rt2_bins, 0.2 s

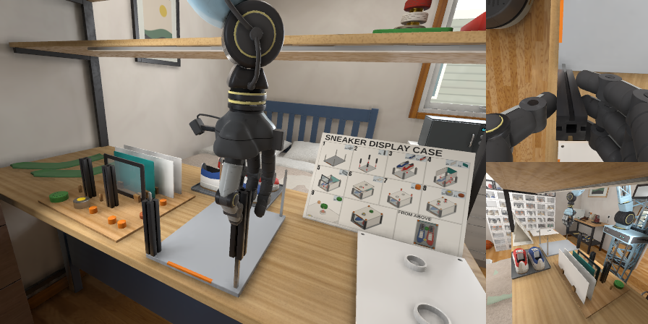R 570 -227 203, 4 3 -100, 96 27 5, 22, tips 0 -22 176, 30 18 177, 0 23 179, -30 18 177. Base. Camera 259 -483 421, 73 61 -31, 65 -76 6

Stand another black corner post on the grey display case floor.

0 128 128 98 128 127 126 244 128 128 128 128 128 128 128 128 128 128 127 128 128 128 128
